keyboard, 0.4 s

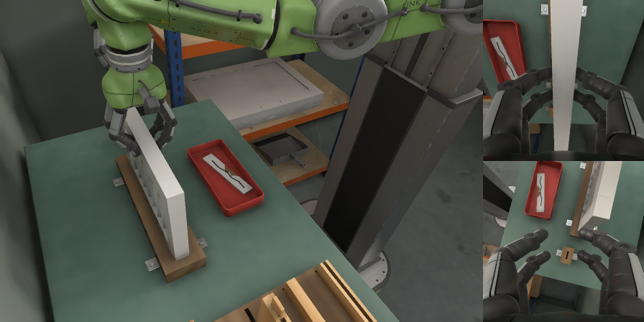R -212 375 675, 35 86 -36, -72 0 -70, 40, tips 18 -28 147, 18 28 146, -18 28 147, -18 -28 147. L -150 408 466, 0 100 -1, -87 -1 -50, 23, tips 18 19 146, 18 -20 146, -18 -20 146, -18 19 145. Base. Camera 613, 4 69 72, 100 -6 0

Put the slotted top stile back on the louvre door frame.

L> z6 thumb 0 11 3 index 0 -15 4 middle 0 -14 4 ring 0 14 4
